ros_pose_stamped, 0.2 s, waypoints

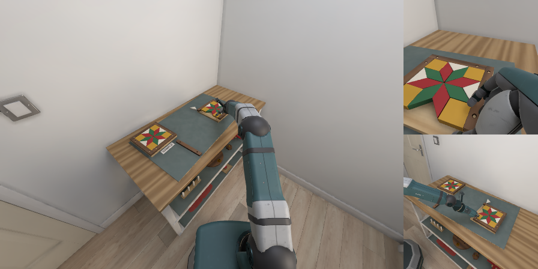R 851 93 79, 30 52 -80, 79 -61 -10, 29, tips 15 16 124, 15 77 126, 6 43 74. Base. Camera 19 177 680, 71 4 -71, 6 -100 0
pose: {position: {x: 0.8513, y: 0.0933, z: 0.0788}, orientation: {x: -0.857, y: -0.406, z: -0.262, w: 0.180}}
gripper: {position: 0.0290}
thumb: {thumb_x: 0.0148, thumb_y: 0.0162, thumb_z: 0.1238}
index: {index_x: 0.0153, index_y: 0.0769, index_z: 0.1255}
middle: {middle_x: 0.0060, middle_y: 0.0435, middle_z: 0.0743}
base: {forward: 0.0000, left: 0.0000, turn_left: 0.000}

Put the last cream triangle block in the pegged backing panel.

pose: {position: {x: 0.8526, y: 0.0940, z: 0.0769}, orientation: {x: -0.857, y: -0.406, z: -0.261, w: 0.181}}
gripper: {position: 0.0289}
thumb: {thumb_x: 0.0148, thumb_y: 0.0158, thumb_z: 0.1238}
index: {index_x: 0.0153, index_y: 0.0768, index_z: 0.1256}
middle: {middle_x: 0.0058, middle_y: 0.0438, middle_z: 0.0740}
base: {forward: 0.0406, left: 0.0000, turn_left: 0.000}
